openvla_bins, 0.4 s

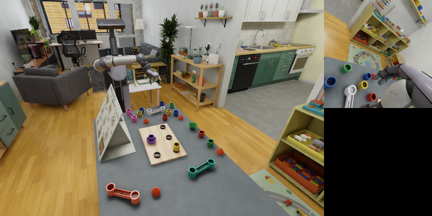R -52 -182 1149, 0 87 49, 95 15 -28, 52, tips 12 7 104, 20 71 105, 5 71 105, -8 34 55. Base. Camera 636, 0 -87 -49

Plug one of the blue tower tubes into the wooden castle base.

154 171 183 128 133 132 165 128 128 128 128 128 128 128 128 128 128 128 128 128 128 128
